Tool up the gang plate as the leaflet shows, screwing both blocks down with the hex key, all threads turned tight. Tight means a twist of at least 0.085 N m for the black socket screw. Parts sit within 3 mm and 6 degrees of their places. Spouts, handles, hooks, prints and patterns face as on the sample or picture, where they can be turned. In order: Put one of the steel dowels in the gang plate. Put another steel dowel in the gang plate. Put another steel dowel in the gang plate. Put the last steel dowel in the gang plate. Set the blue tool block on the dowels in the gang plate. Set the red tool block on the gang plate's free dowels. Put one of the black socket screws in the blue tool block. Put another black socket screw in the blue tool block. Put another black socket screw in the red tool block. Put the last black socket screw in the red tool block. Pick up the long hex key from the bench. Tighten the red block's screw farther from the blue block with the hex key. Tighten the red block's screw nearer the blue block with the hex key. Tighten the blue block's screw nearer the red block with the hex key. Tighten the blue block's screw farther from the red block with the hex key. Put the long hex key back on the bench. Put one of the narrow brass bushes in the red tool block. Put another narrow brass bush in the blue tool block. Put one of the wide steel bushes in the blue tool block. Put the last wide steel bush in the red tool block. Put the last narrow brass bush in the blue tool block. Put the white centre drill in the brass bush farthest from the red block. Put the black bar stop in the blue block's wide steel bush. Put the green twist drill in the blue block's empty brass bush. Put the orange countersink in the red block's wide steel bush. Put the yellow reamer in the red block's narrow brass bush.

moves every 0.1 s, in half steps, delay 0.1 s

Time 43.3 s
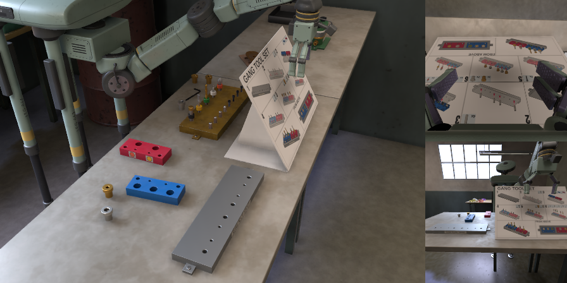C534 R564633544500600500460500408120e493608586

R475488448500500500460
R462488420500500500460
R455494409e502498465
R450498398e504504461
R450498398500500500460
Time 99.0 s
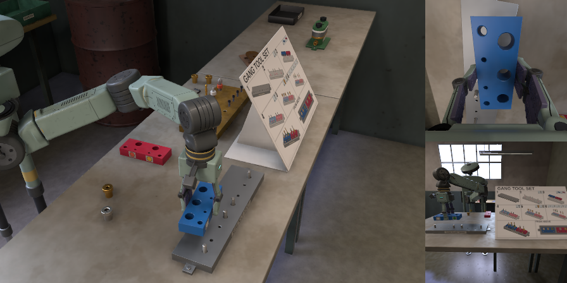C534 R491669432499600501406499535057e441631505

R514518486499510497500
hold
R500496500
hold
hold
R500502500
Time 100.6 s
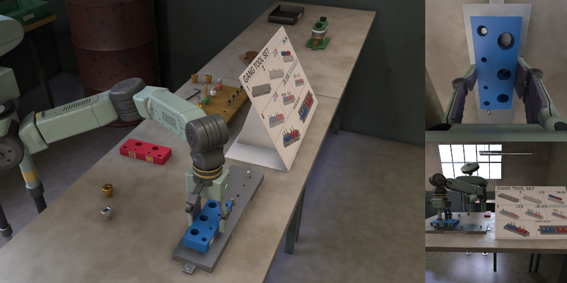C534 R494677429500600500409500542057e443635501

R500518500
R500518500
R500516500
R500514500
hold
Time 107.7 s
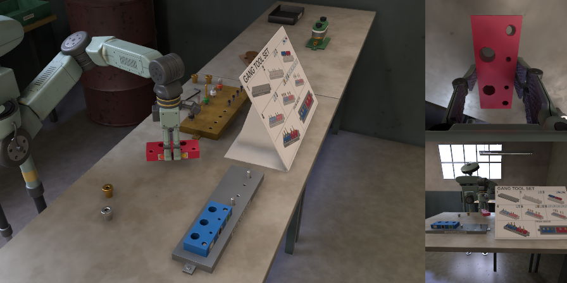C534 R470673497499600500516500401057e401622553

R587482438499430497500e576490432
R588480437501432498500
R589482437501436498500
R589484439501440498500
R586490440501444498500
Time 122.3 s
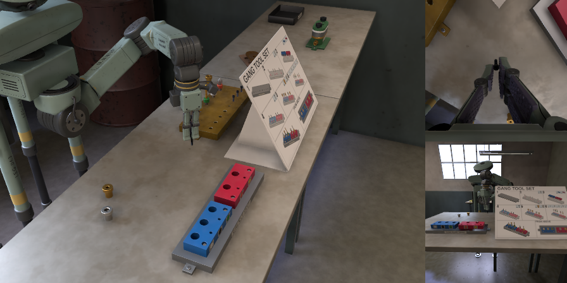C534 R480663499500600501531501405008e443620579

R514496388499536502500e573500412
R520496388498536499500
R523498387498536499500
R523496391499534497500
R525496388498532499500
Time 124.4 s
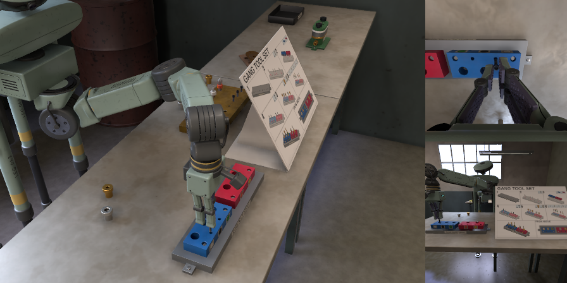C534 R494667422500600500458500409008e471624507

hold
R502502501
R503504499
R503506499
R500508500
R500510500
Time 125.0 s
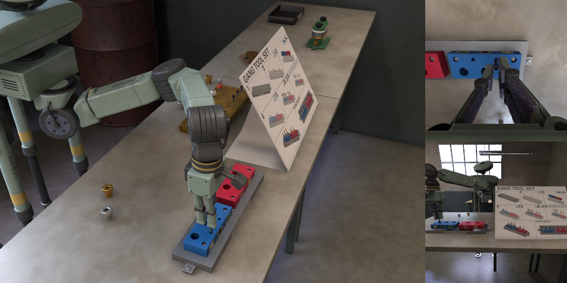C534 R494668422500600500458500409008e471625507

R500510500
hold
hold
hold
R500508500
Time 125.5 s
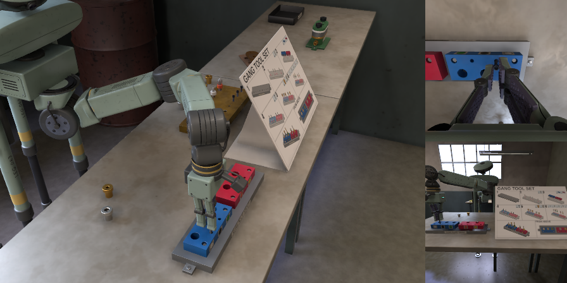C534 R494669422500600500458500409008e472625508

R500518500
R499524502
R499522502
R500518500
R500514500
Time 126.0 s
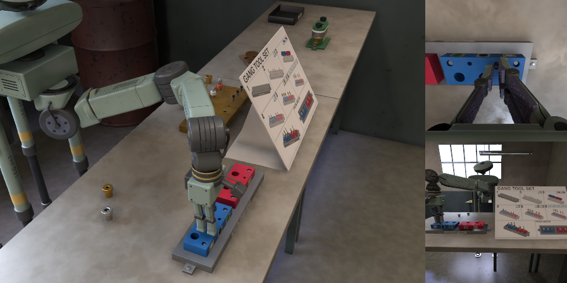C534 R494674422500600500458500409008e472627509

R500508500
hold
hold
R500502500
R500500500500500500511
hold
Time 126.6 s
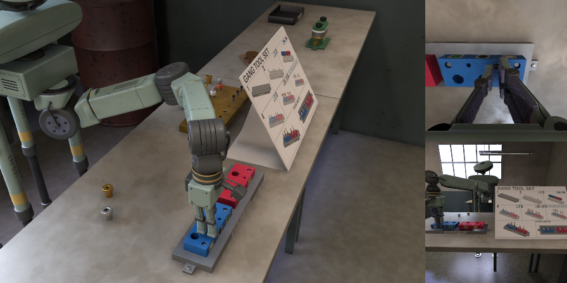C534 R494675422500600500459500409008e473628509

hold
hold
hold
hold
R499482502
R498464512500500500504
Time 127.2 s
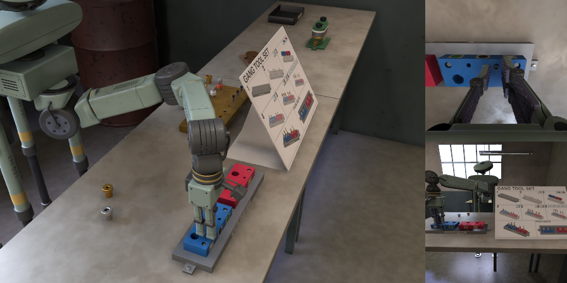C534 R494674422500600500459500409019e472627509

R490460543500492500500
R485468580500484500500
R481480602499480502500e494488602
R479488609499478502500e489494609
R477496613501474503500
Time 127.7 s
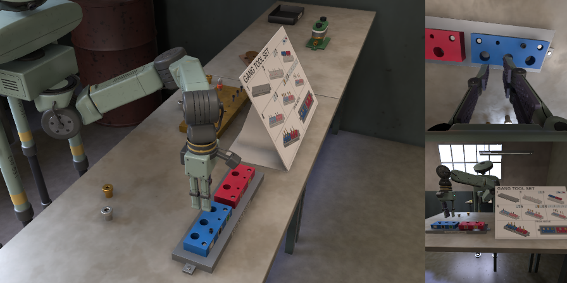C534 R491666439500600499469499405023e471623523

R477500613502472501500
R477500613502470501500
R480500612501470503500
R479500614501468503500
R477500613501466503500
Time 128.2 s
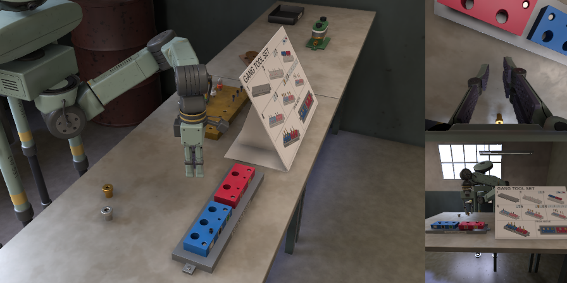C534 R485666469500600499495500400023e463621552

R477500613502466501500
R482500611502466501500
R488500613501464503500e430514585
R494500615499464502500
R504502617499464502500
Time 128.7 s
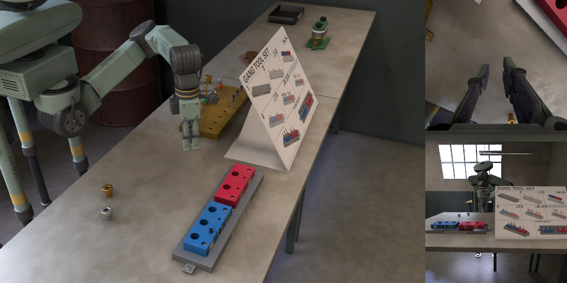C534 R481666499500600499526499403023e446622577

R513500614502464501500
R522500613502464501500
R530500609502464501500
R539500608502464501500
R545500604502466501500
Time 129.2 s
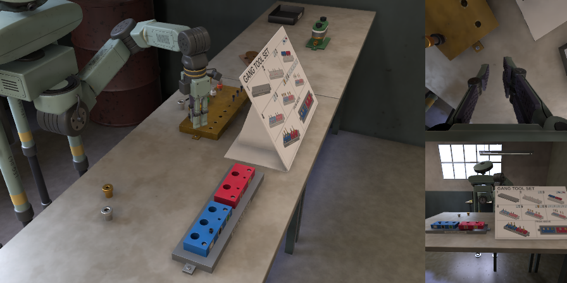C534 R486666528500600499556499417023e428626593

R549502604502468501500
R552502602502468501500e488510510
R553500603501468498500
R553500603501470498500
R551502598503474499500
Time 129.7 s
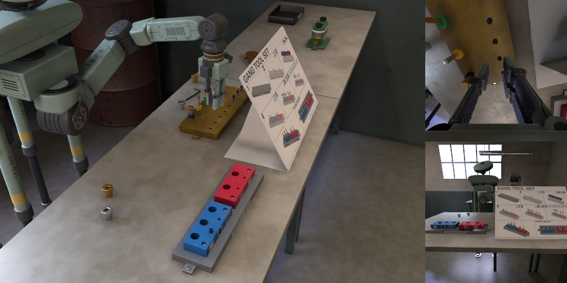C534 R499666556500600499578500437023e422628596

R553504599503474499500
R553508599503476499500
R552512596503478499500
R542522577503484499500
R530530556501490498500
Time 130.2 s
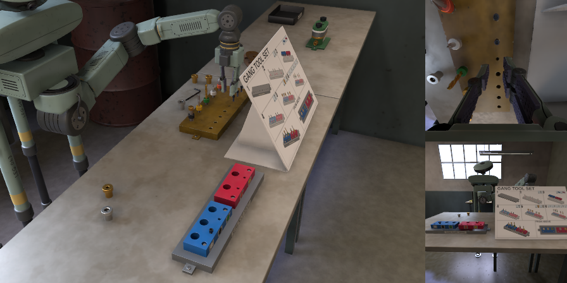C534 R513668582499600500590501456023e426629595

R516522525501496498500
hold
R503500499
hold
R500502500
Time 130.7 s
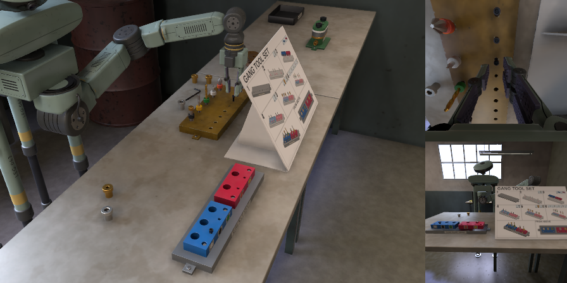C534 R515672587500600500591500459023e428631595

R501512498
R503524499
R503528499
R500522500
R500512500
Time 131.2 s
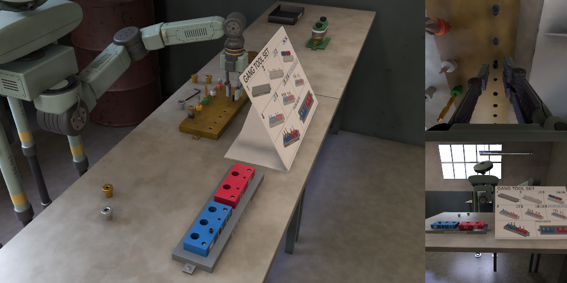C534 R516676586500600500591500459023e428633595

R500504500
hold
R500500500500500500476
hold
hold
hold
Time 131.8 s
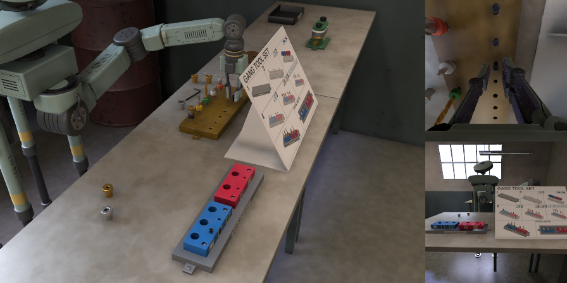C534 R516677587500600500591500459018e428634596

hold
hold
hold
hold
hold
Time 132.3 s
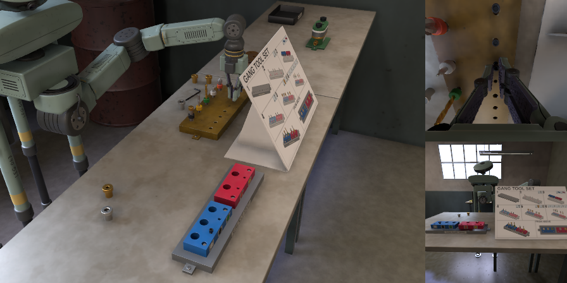C534 R516677587500600500591500459008e428634596

hold
R500484500
R499466497
R493456489500502500500
R486456474500506500500
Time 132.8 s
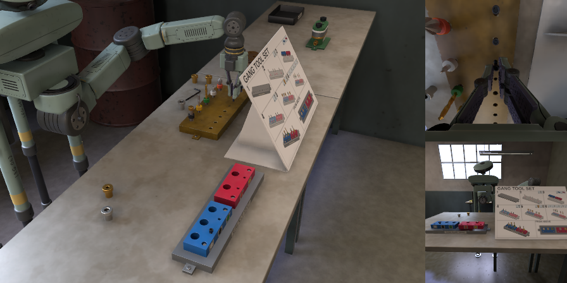C534 R516674586500600500591500459008e428632595

R472464443500512500500
R457474416500518500500
R449482402500524500500e480494508
R448488400499528502500
R448496400499530502500
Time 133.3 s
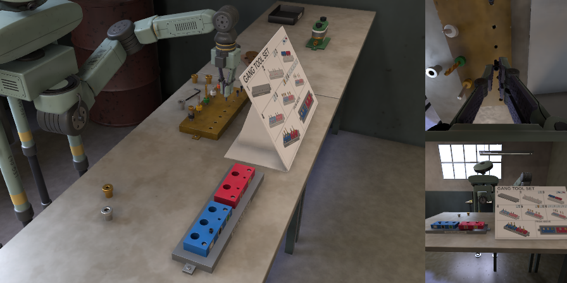C534 R507665570501600501585500447008e423628596

R448496398497530501500
R448496398497532501500
R450496400497534501500
R448498398499536502500
R449496396499536502500
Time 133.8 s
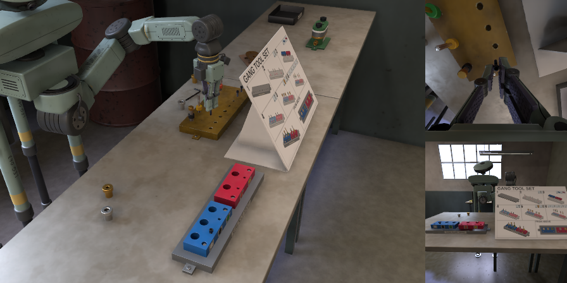C534 R493664544501600501567500425008e423626595

R454496393499536502500
R462496394497536501500
R471496389497538501500e561496461
R480496386497538501500
R493496386499538502500
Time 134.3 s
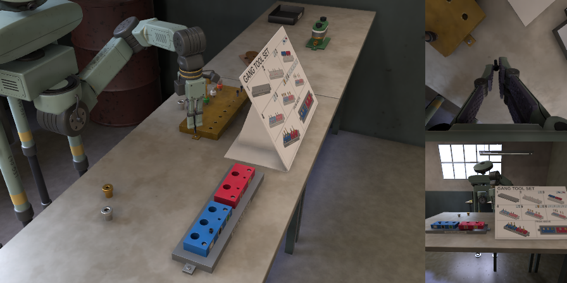C534 R482663516500600501538500408008e433623588

R503496388500538500500
R514496388498536499500
R521496386498536499500
R528496391498536499500
R533496395498534499500
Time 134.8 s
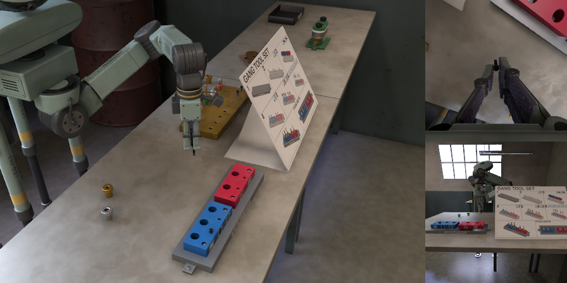C534 R483662485499600501505501400008e453620568

R536496392498534499500
R537496390498532499500
R536498392499528497500
R536500392499528497500
R535506394499526497500
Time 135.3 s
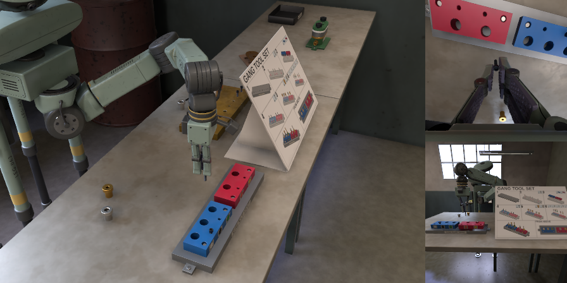C534 R492661457499600501475500403008e467620541

R534512397498522499500
R527524421499516497500
R519532449499508497500
R512524479
R507510494498500499500
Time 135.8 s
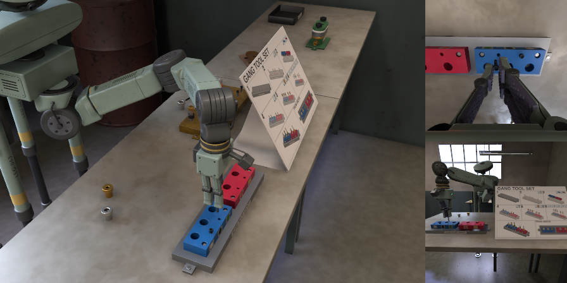C534 R499665434500600501459501409008e471623517

hold
hold
R500504500
R501506498
R501508498
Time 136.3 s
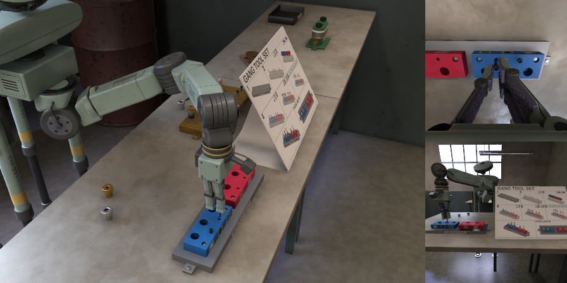C534 R499667433500600500459500409008e472624517

R500508500
R500510500
R500508500
R500506500
hold
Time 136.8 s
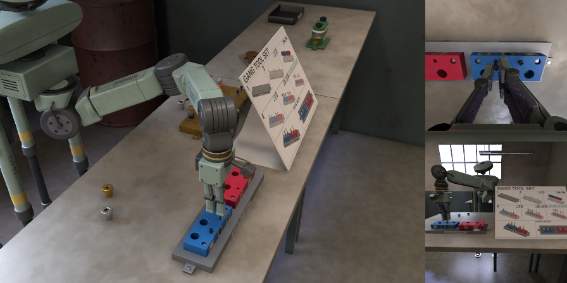C534 R499669433500600500459500409008e472625517

R500500500
hold
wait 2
R500508500
R499518502
R501524503
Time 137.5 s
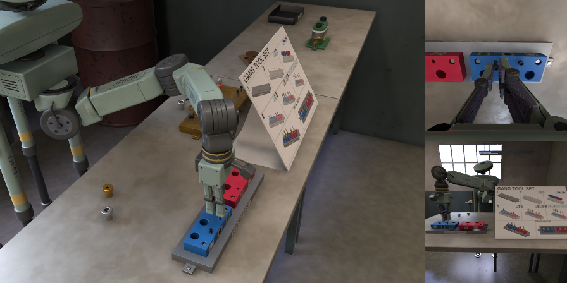C534 R499671433500600500459500409008e473626518

R500522500
R500518500
R500514500
R502508501
R500504500
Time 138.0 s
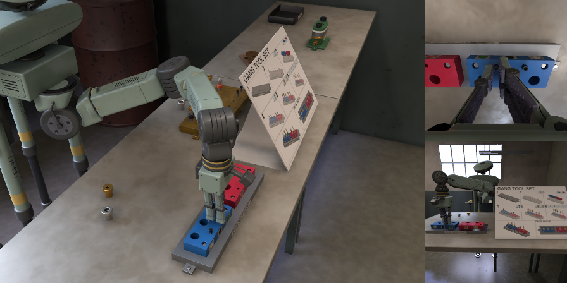C534 R499675433500600500459500409008e473628518

hold
hold
R500502500
R500500500500500500511
hold
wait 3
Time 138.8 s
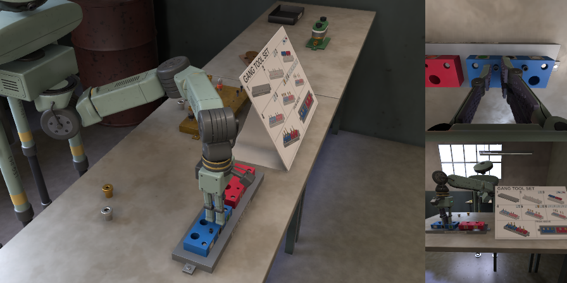C534 R499675433500600500459500409019e473628518

hold
R500480504
R498464512500500500504
R488460543500494500500e494486540
R478472577500486500500
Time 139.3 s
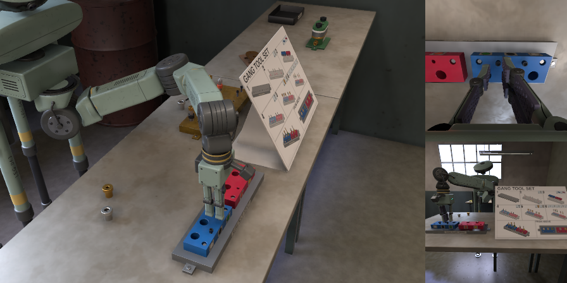C534 R498669437500600500460500408024e472625522

R471486600499480502500
R468494610499476502500
R467502612502474501500
R469504612502472501500
R468506610501470503500
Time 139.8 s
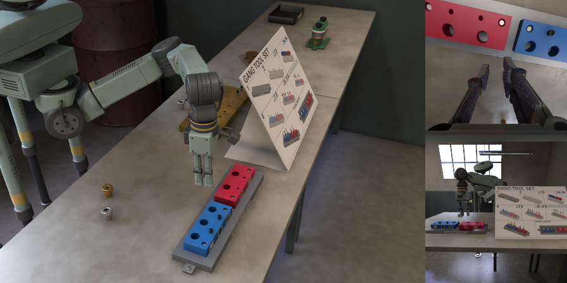C534 R492668461501600500478500402023e467623544

R467506612501468503500
R467506612501468503500
R469506612501468503500
R475506614502466501500e427510594
R481504615500464500500e424514585
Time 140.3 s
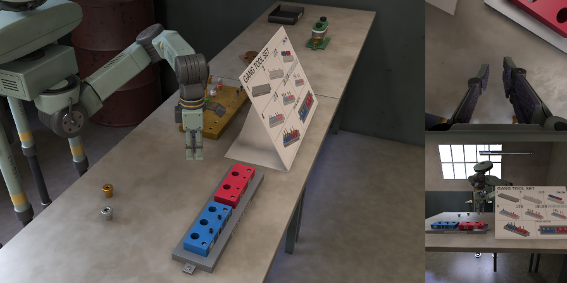C534 R484669491500600500507500400023e452623571

R490502614501464503500e423514576
R499502613501464503500e425514564
R511502615502464501500
R520500612502464501500
R531498612502464501500
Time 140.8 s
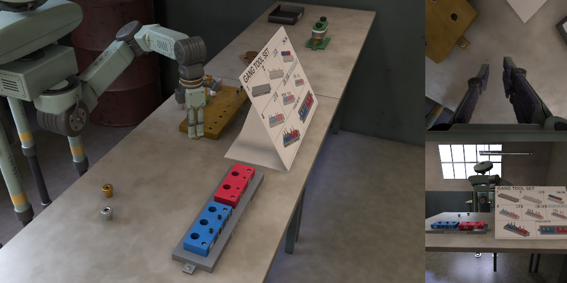C534 R484669521500600500539500408023e432627590

R538496604500466500500
R546496605500466500500
R552496602502466501500
R554496601502466501500
R554496601503466499500
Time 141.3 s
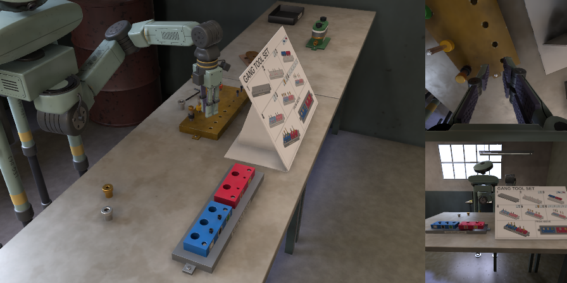C534 R495668548499600499566500425023e422628597

R550496600503470499500
R552494602501470498500
R554496601501472498500
R554498601503474499500
R554502597503476499500
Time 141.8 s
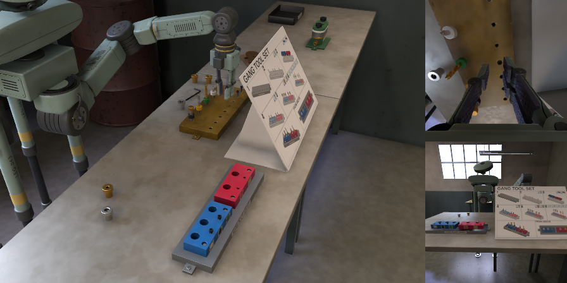C534 R509667575500600499584500445023e423628596

R553508594503478499500
R544518578503484499500
R531526554501492498500
R517520528501496498500
R508508507
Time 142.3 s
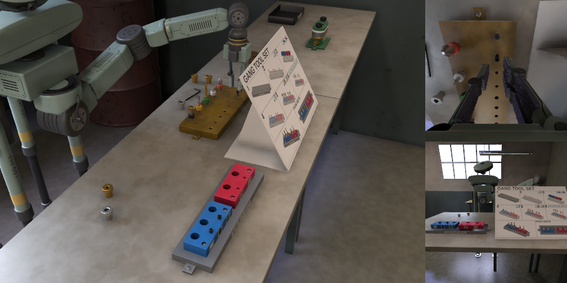C534 R519671596499600499591500459023e431631593

R503502499503500499500
hold
R500502500
R502512501
R502524501
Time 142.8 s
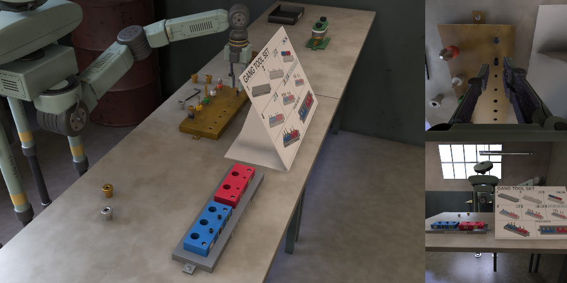C534 R520672596500600500591500459023e432631593

R502528501
R501524498
R501512498
R500504500
hold
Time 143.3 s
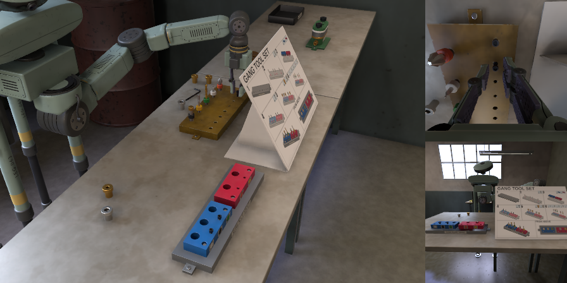C534 R520677596500600500591500459023e431634594

R500500500500500500476
hold
hold
hold
hold
hold
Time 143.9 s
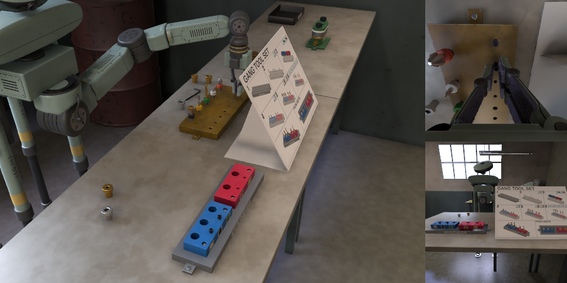C534 R520677596500600500591500459009e431634594

hold
hold
hold
hold
R500484500
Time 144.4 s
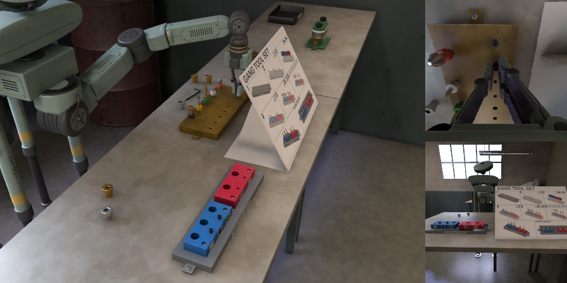C534 R520677596500600500591500459008e431634594

R498468499
R495456492500502500500
R491456479500504500500
R478464449500510500500e483486505
R463472422500518500500e472492513
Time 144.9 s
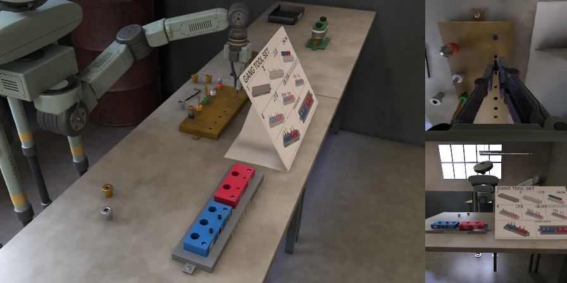C534 R518669593500600500590500457008e430629593

R455480409500524500500e470490512
R453486402499528502500
R452492399499530502500
R452496399497532501500
R452496399497532501500
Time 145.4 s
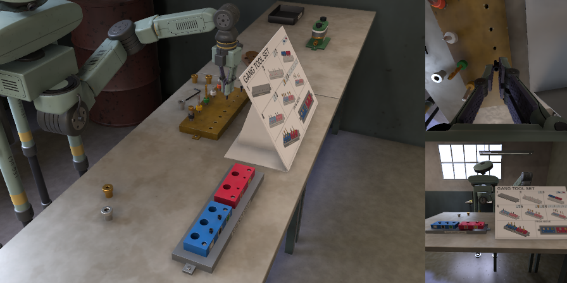C534 R507664568501600501578500437008e423627595

R453496402497532501500
R454496400499536502500
R453494402499536502500
R453494402497538501500
R455496398497538501500e528502487
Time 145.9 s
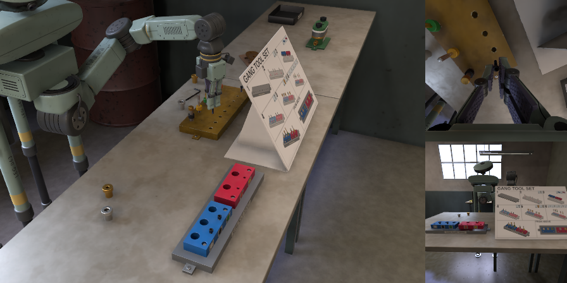C534 R495663545501600501557501418008e424625595

R457496399499538502500
R458496399499538502500
R461494398497538501500
R466494396497538501500
R480496392499538502500
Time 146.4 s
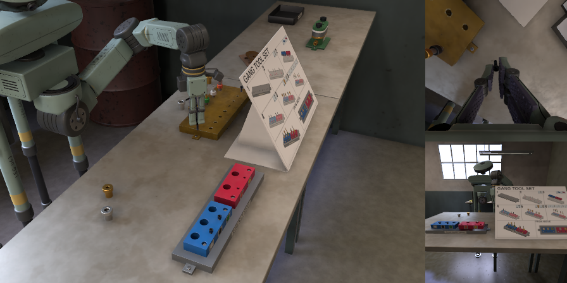C534 R484662518500600500526500403008e432624589

R497496394499536502500
R519496396498536499500
R541496402498534499500
R557498410498532499500
R568498414498532499500
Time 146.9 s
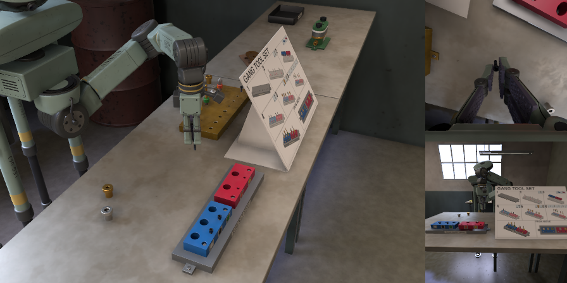C534 R485661491499600500492500400008e451620571

R575498419499530497500
R577500424499528497500
R577508426499526497500
R575514430499522497500
R559528445499516497500
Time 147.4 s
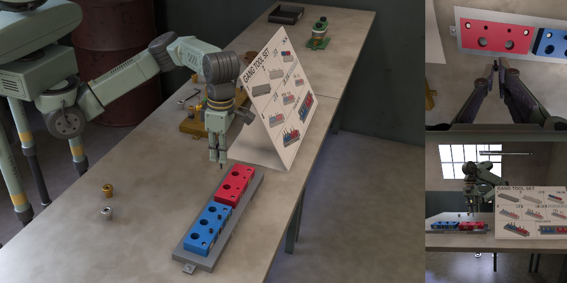C534 R503661469499600500466500406008e466622548

R538536467499508497500
R519524488
R507508498501500498500
hold
hold
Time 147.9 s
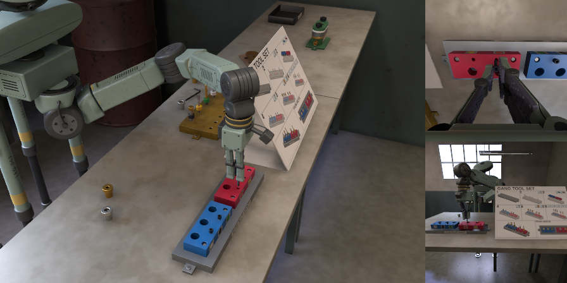C534 R512666461500600500459500409008e470625538

R500504500
R499506497
R499508497
R500508500
R500510500
